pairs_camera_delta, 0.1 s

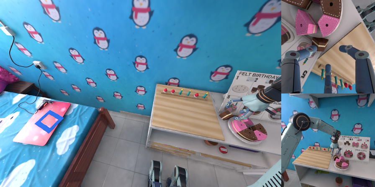R 569 110 562, -5 58 81, -100 0 -6, 68, tips 0 -42 147, 36 21 147, -37 21 147. Base. Camera 615, 0 -64 -77

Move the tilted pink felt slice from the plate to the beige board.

position x=+50 y=+13 z=-9 rotation rx=-6.5 ry=-4.5 rz=-5.4 grip=-1 thumb thumb_x=+0 thumb_y=+0 thumb_z=+0 index index_x=+0 index_y=+0 index_z=+0 middle middle_x=+0 middle_y=+0 middle_z=+0 | base forward=+0 left=+0 turn_left=+0.0
